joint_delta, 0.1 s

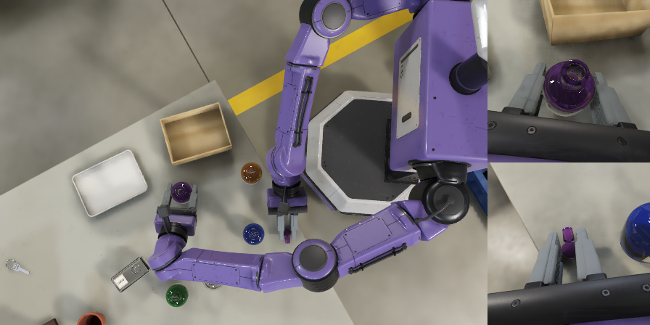R joints 101 -18 63 75 -20 -16 131, 364 338 19, -11 81 -58, 99 14 0, 21. L joints 92 37 60 42 141 95 -133, 640 251 24, 0 -82 -57, -100 0 0, 54. Torso joints 675. Camera 470 323 1265, 1 -12 -99, -100 -8 -1

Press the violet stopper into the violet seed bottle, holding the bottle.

R553511515520499486500479 L500500500501500500500490
